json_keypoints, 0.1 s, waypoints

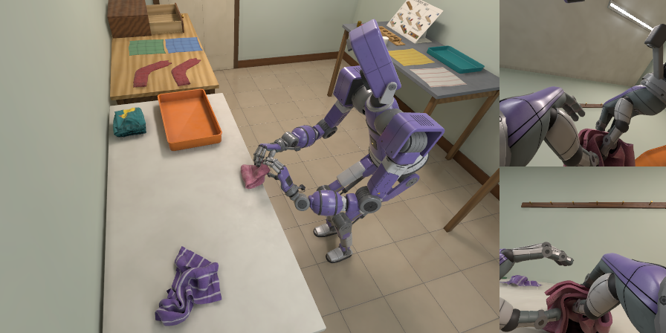R 569 -73 59, 65 55 -52, 68 -10 73, 4, tips 16 32 125, 21 52 126, 9 52 127, -13 48 122. L 546 -36 77, 64 -77 -5, -3 4 -100, 66, tips 15 -6 124, 21 -88 125, 4 -87 125, -13 -88 122. Base. Camera 940 838 1034, -23 -66 -71, -96 28 5
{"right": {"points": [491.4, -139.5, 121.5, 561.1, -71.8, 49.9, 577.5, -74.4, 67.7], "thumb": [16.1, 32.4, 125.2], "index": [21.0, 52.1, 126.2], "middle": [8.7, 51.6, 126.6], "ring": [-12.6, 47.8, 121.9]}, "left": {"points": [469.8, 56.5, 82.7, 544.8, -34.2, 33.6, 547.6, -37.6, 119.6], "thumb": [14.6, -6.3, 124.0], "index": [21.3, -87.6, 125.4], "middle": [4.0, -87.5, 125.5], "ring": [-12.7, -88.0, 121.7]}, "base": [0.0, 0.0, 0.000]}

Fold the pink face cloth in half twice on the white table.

{"right": {"points": [491.5, -139.9, 120.5, 562.6, -72.4, 50.6, 576.1, -74.5, 65.2], "thumb": [19.3, 71.4, 107.1], "index": [18.7, 29.1, 115.2], "middle": [5.0, 38.8, 120.1], "ring": [-12.4, 47.0, 121.5]}, "left": {"points": [469.2, 56.6, 89.7, 543.8, -34.1, 40.1, 547.3, -37.4, 126.2], "thumb": [14.7, -6.3, 124.0], "index": [21.2, -87.8, 125.3], "middle": [4.1, -87.7, 125.5], "ring": [-12.7, -88.2, 121.7]}, "base": [0.1, 0.0, 0.000]}
